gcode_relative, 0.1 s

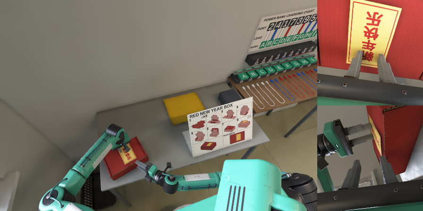R 468 214 918, 77 62 -16, -17 -4 -99, 38. L 606 282 890, 1 1 -100, -22 98 0, 30. Base. Camera 89 167 1872, 61 -15 -78, -31 -95 -5

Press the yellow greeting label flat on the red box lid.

T1 G91 G1 X-1.7 Y-20.3 Z3.6 A0.0 B0.0 C0.0 S49.6
T2 G91 G1 X-12.2 Y-3.1 Z1.4 A0.0 B0.0 C0.0 S30.0
